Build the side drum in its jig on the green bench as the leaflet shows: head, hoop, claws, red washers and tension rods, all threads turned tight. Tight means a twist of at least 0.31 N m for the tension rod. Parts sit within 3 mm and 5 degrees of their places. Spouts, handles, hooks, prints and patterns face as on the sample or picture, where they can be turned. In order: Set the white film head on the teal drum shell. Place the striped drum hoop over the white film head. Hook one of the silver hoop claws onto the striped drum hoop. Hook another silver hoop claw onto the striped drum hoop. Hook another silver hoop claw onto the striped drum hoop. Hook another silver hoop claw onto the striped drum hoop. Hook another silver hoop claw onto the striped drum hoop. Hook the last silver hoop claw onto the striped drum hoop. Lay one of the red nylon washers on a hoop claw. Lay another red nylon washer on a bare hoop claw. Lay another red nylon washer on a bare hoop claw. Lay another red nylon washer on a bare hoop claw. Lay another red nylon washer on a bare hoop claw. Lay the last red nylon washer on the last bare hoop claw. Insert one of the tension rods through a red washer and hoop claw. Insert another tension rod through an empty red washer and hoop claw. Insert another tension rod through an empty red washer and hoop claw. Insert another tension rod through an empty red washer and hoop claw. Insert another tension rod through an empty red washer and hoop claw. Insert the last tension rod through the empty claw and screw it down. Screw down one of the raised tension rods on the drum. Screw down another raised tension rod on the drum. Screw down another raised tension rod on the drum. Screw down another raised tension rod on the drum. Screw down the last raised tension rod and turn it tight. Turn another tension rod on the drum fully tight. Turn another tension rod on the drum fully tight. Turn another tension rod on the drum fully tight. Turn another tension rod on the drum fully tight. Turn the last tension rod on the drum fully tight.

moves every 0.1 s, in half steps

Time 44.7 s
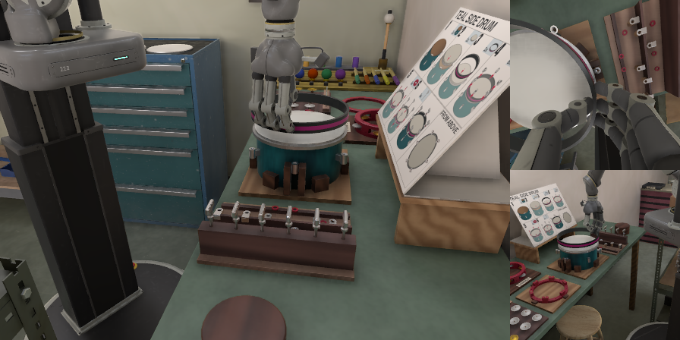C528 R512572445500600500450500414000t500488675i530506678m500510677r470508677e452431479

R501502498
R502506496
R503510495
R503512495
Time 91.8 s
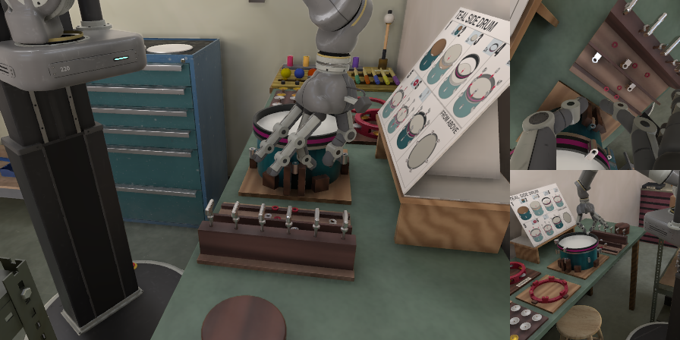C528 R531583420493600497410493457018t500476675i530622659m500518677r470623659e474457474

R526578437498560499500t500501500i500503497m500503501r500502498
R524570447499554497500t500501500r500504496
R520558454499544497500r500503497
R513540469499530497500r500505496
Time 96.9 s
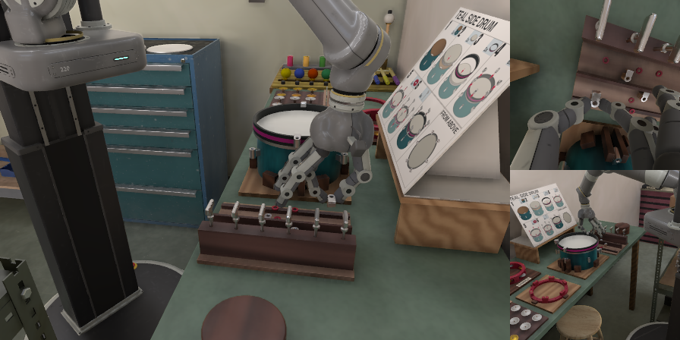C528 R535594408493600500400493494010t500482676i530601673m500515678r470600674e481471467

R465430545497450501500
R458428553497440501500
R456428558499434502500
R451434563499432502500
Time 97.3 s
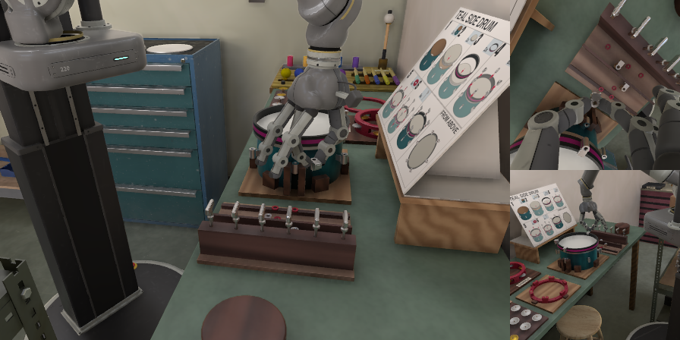C528 R527581418495600496409494458010t500482676i530601673m500515678r470600674e470451475

R449442564499430502500
R447454567499426502500
R446468569498420499500
R445480571498420499500
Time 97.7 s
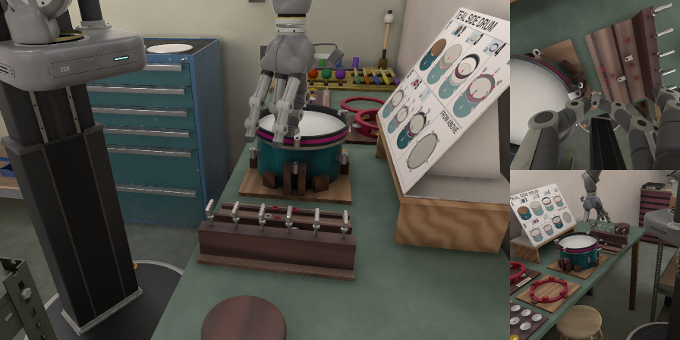C528 R514568434500600492454493412010t500482676i530601673m500515678r470600674e453432479

R445488571499422502500
R446498569500424500500
R448504566500426500500
R451508559500432500500
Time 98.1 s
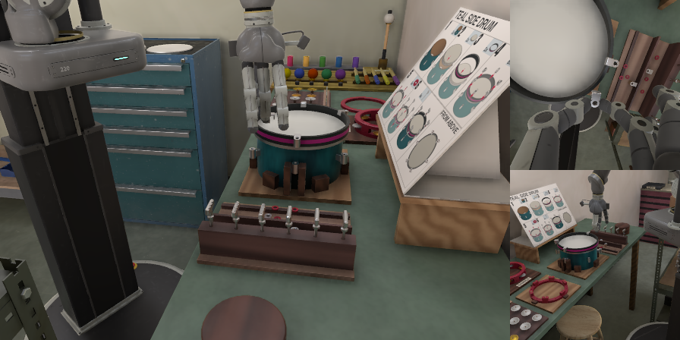C528 R504567448505600492505492400010t500482676i530601673m500515678r470600674e440422477

R459514551500442500500
R470516539502458501500
R482514522502474501500
R491510509502488501500
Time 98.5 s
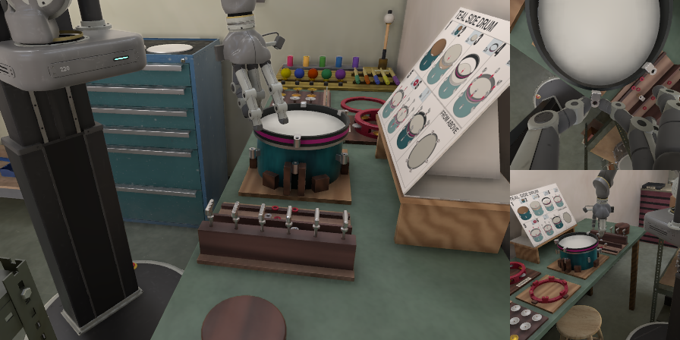C528 R496570458508600495545492411010t500482676i530601673m500515678r470600674e436420475

R496504505502496501500
hold
hold
hold
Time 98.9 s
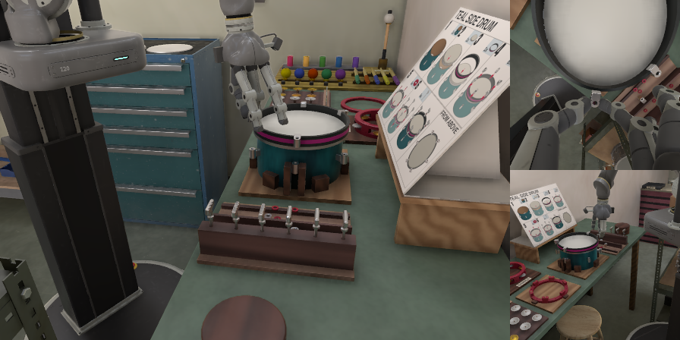C528 R495571459508600496547492412010t500482676i530601673m500515678r470600674e436420475

R501504498
R499508497
R498512499
R500512500
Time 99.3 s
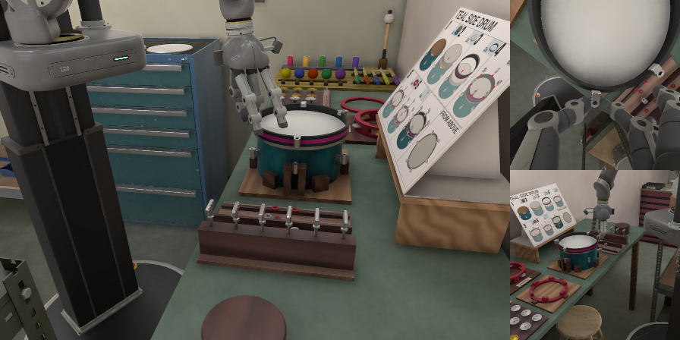C528 R495573459508600496547493412010t500482676i530601673m500515678r470600674e438421475

R504510502
R505510503
R502508501
R500508500
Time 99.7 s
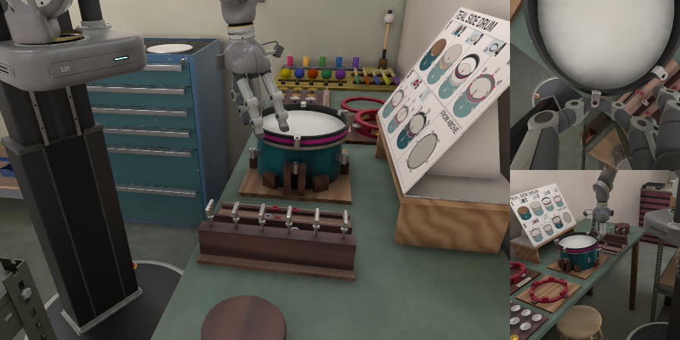C528 R496575459508600496547492412010t500482676i530601673m500515678r470600674e440422475

R498508499
R500508500
R498510499
R498508499
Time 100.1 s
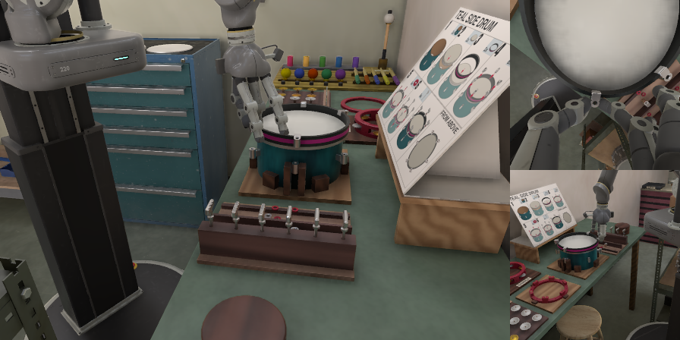C528 R495577459508600496547492412010t500482676i530601673m500515678r470600674e442423475

R498506499
Rt500503499m500495498
Rt500501500m500498500
Rt500499500m500501500
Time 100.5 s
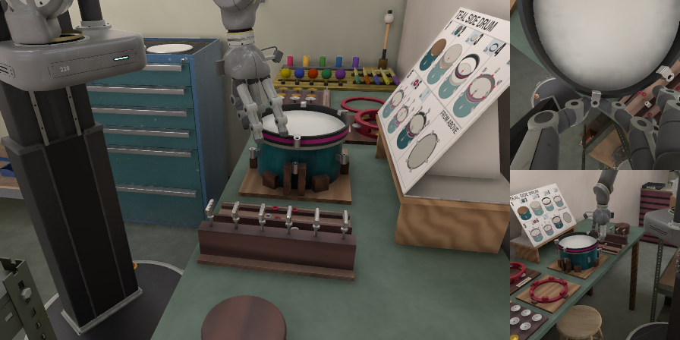C528 R495578459508600496547492412011t500482676i530601673m500516678r470600674e442423475

Rt500498500m500502500
Rt500496500m500503500
Rm500503500
Rt500498500i500506497m500503500r500506497
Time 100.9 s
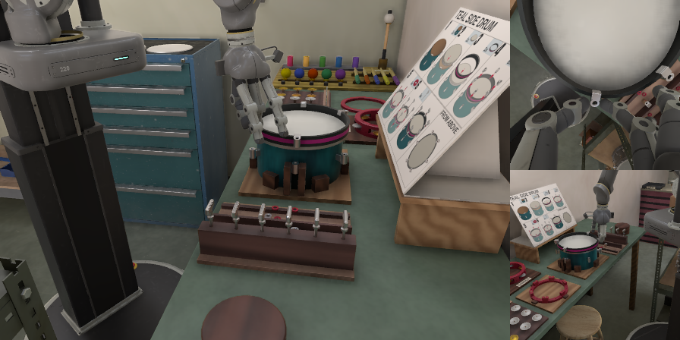C528 R495578459508600496547492412017t500478676i530601673m500519678r470600674e442423475

Rt500499500i500514492r500515491
Ri500518488r500516490
Ri500515489r500515490
Ri500510492r500511491
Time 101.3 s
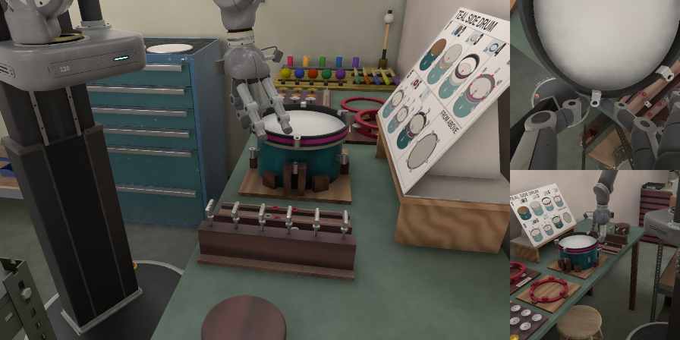C528 R495578459508600496547492412019t500478676i530619661m500520678r470619662e442423475

Ri500506495r500507494
Ri500504497r500505496
hold
hold
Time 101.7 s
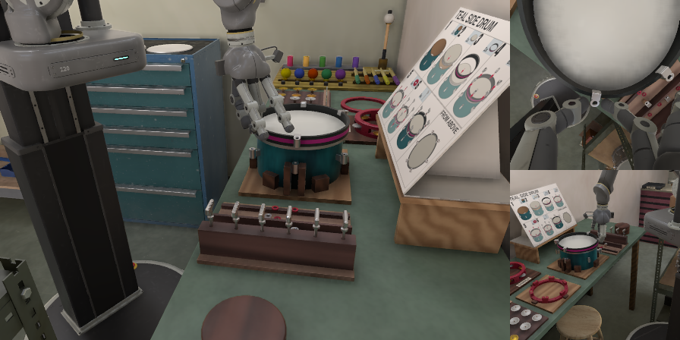C528 R495578459508600496547492412019t500478676i530625657m500520678r470624658e442423475

R500494500
R501488498
R499476493500496500500
R501468485500492500500t500499500m500501500
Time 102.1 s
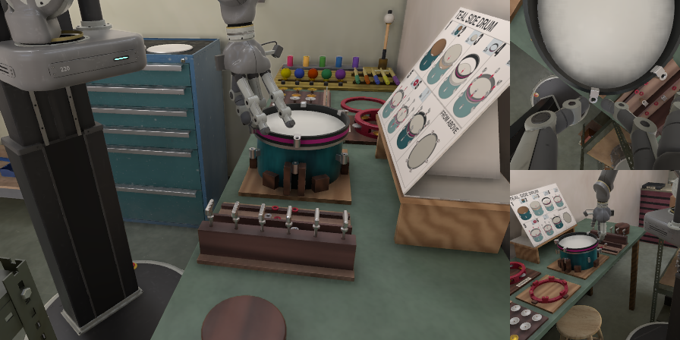C528 R496574458508600496549492413019t500478676i530625657m500520678r470625657e440422474

R506470470500488500500
R509480453499480502500
R513500437499472502500
R515522425499466502500
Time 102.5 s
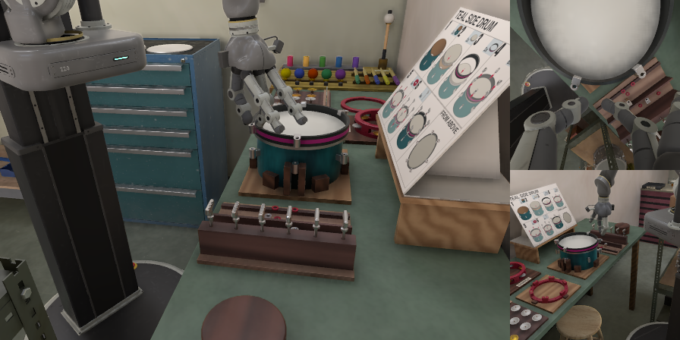C528 R498572447508600497563492423021t500477676i530625657m500521678r470625657e439420467

R515546420499464502500
R515560420499464502500
R514568422497464501500
R514568422497466501500
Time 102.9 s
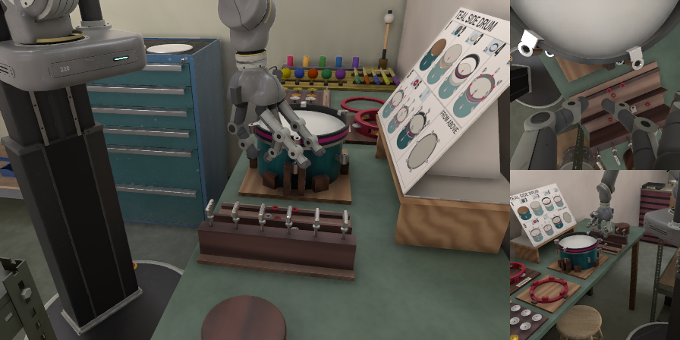C528 R501585429507600498583493444021t500477676i530625657m500521678r470625657e450429452

R514566427497468501500
R513562433498470499500
R510552443498474499500
R508542453498478499500
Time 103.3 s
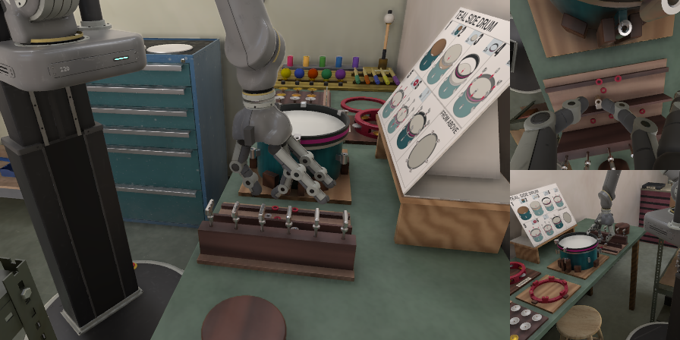C528 R504598415506600498593493464021t500477676i530625657m500521678r470625657e458440437

R507528468498484499500
R503518479498492499500
R500508491
hold
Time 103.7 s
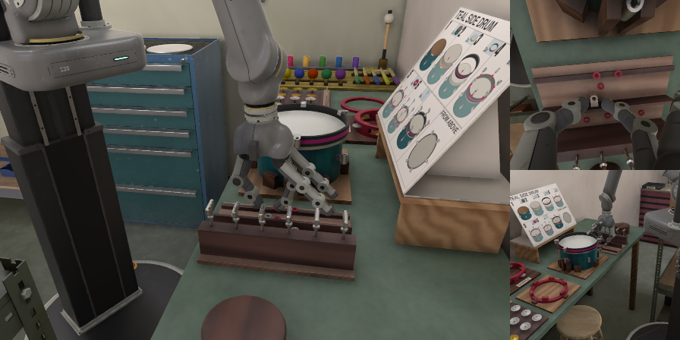C528 R505602411507600498595493469021t500477676i530625657m500521678r470625657e460445432

R500498500500500500500
hold
hold
R500504500
R500510500
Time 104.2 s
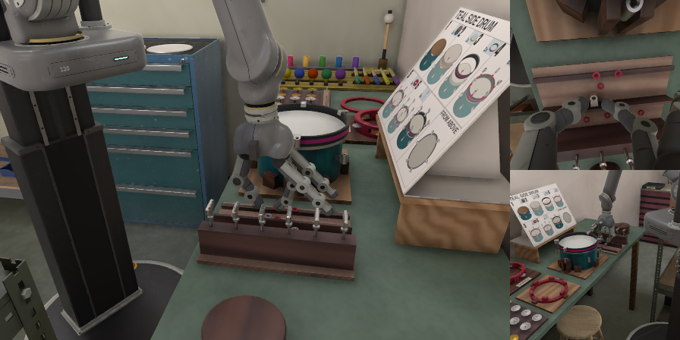C528 R505602411507600498595493469021t500477676i530625657m500521678r470625657e460445432

R501516503
R499522502
R500524500
R500522500
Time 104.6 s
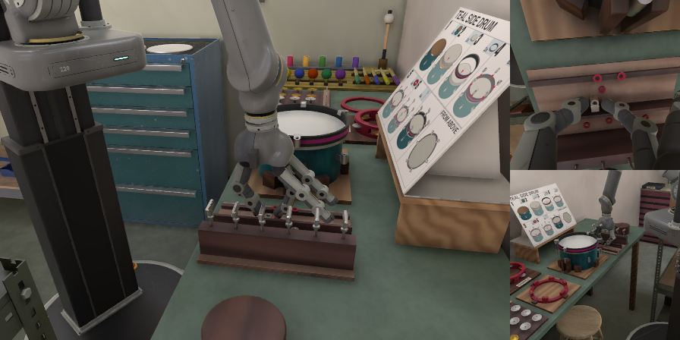C528 R505606411506600498595493469021t500477676i530625657m500521678r470625657e462448431

R500516500
R500510500
R500504500
hold
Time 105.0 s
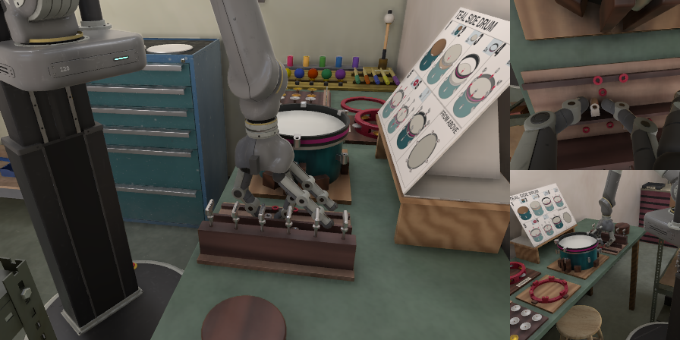C528 R505609411507600498595493469021t500477676i530625657m500521678r470625657e464450430

hold
Rt500504500m500495500
Rt500505500m500494500
Rt500505500m500494500
Rt500505500m500494500
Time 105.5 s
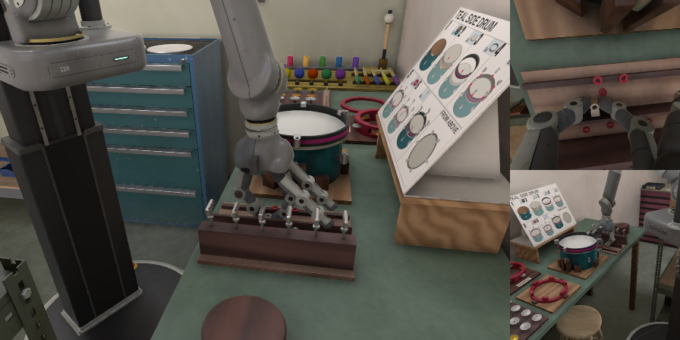C528 R505609411507600498595493469012t500481676i530625657m500516679r470625657e463450430

Rt500501500m500498499
Rt500503499i500499501m500494498r500497502
Ri500496503m500495497r500495504
Rt500504499i500495505m500494498r500493506
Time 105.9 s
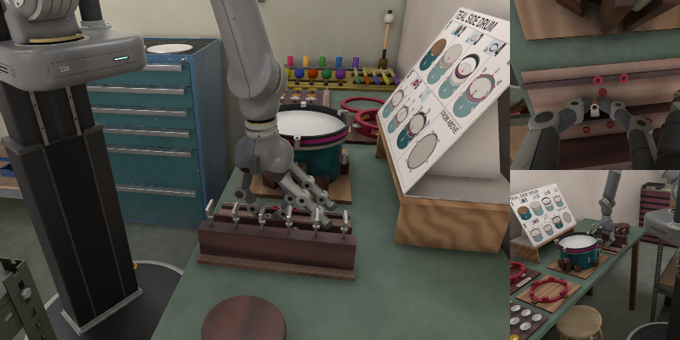C528 R505609411507600498595493469010t500482676i530623659m500515678r470622659e463450430

Ri500495504r500493505
Ri500493505r500492506
Ri500493505r500493505
Ri500493505m500494498r500495504
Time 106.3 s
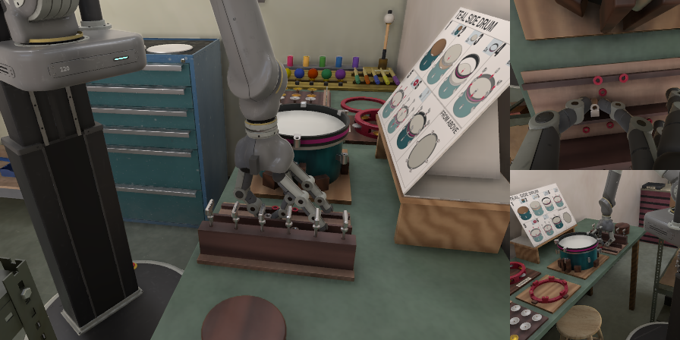C528 R505609411507600498595493469010t500482676i530615665m500515678r470613666e463450430

Ri500495504
R500492500i500496503r500497502
R500482500t500504498i500497502
R500470500m500493498r500498501
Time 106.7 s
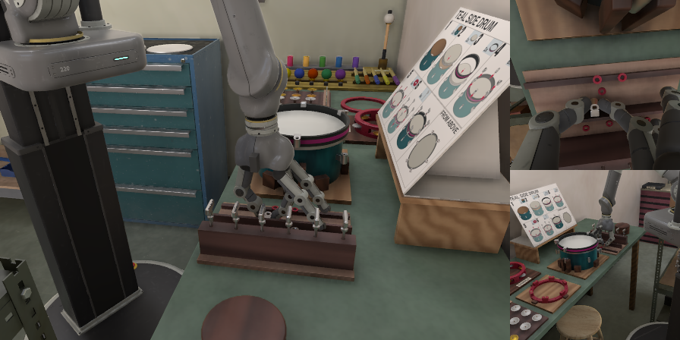C528 R505608411507600498595493469010t500482676i530610668m500515678r470610669e463449430

R498464499i500498501r500498501
R498470499i500498501
R500480500i500498501m500493497r500498501
R500490500i500498501
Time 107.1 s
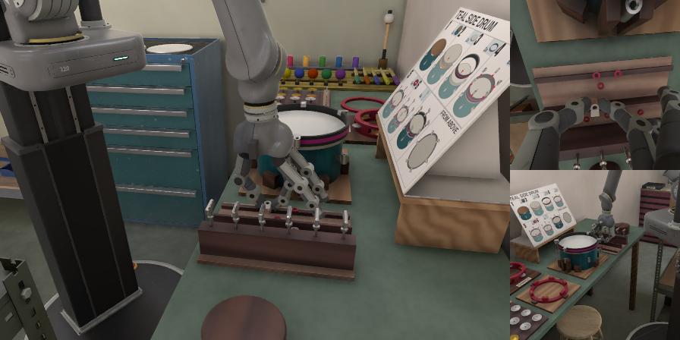C528 R505601411507600498595493469009t500482676i530607670m500515679r470607670e459444432

R500496500i500498501r500498501
Rt500505498
Ri500498501
hold
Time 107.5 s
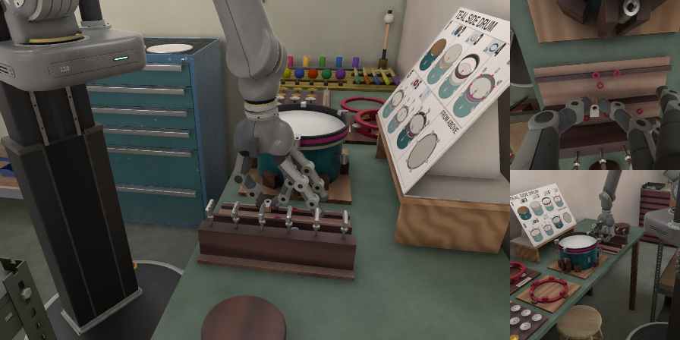C528 R505600411507600498595493469009t500482676i530605671m500514678r470605671e459444432

R505494504500504500500
R511484510500512500500
R519468516500524500500e503484544
R527454522498534499500r500498501
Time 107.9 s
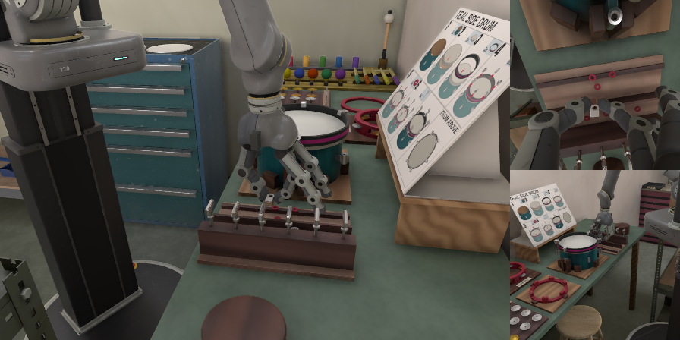C528 R506598412506600498593493463008t500482676i530604671m500514678r470605671e459442437

R539438530497546501500i500498501m500492497r500497502
R547426536499556502500i500497502r500497502
R551422541499562502500r500497502
R553424542499564502500i500498501
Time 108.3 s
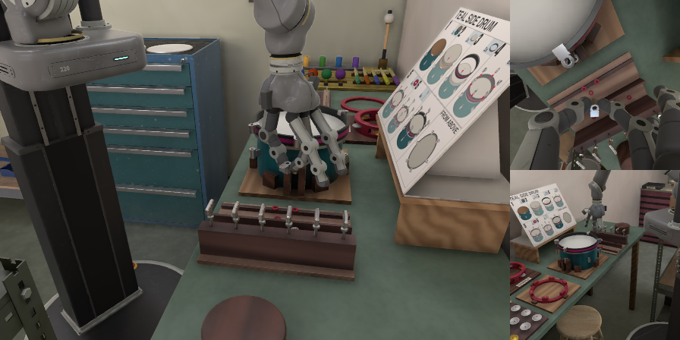C528 R517581420504600494567493426008t500482676i530602673m500514678r470602673e459436455

R555434543499566502500
R557446543498568504500
R558466544498570504500
R560480545499570502500
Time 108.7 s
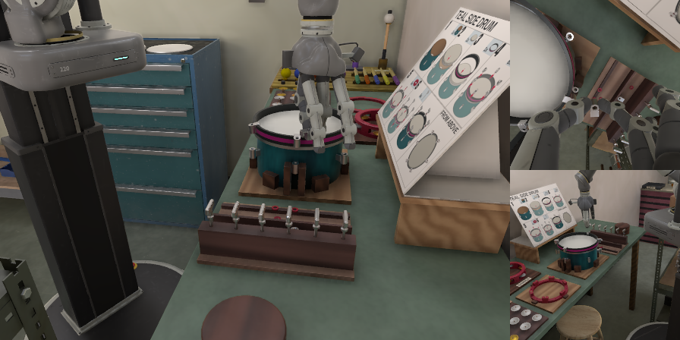C528 R529569430499600493520493402008t500482676i530601673m500514678r470601673e461439470

R560490545499572502500
R562494546499576502500
R562502546499576502500
R558508544500570500500
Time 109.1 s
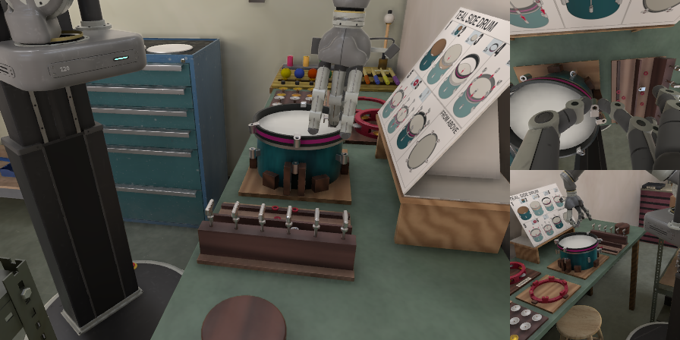C528 R543568441493600494463492407008t500482676i530601673m500514678r470601673e469451480

R549512537502560501500
R538512527502548501500
R526512519501532498500
R514510512501518498500
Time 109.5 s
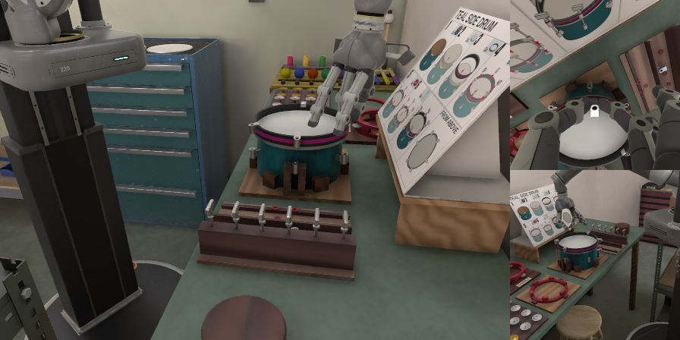C528 R552570448491600498432492427008t500482676i530601673m500514678r470601674e474461483

R505506504
hold
hold
hold
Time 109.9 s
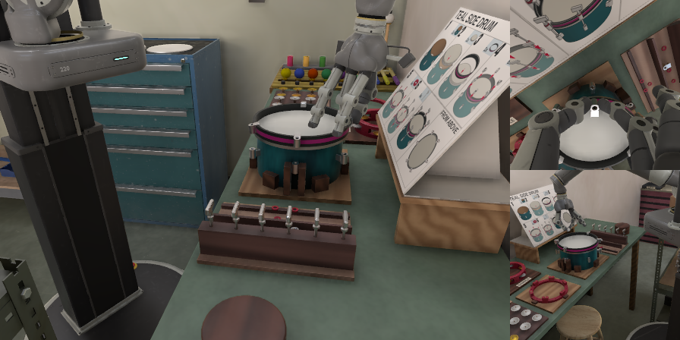C528 R553571448491600499430493429008t500482676i530601673m500514678r470601674e475462483

R500502500
R501508498
R500512500
R500512500
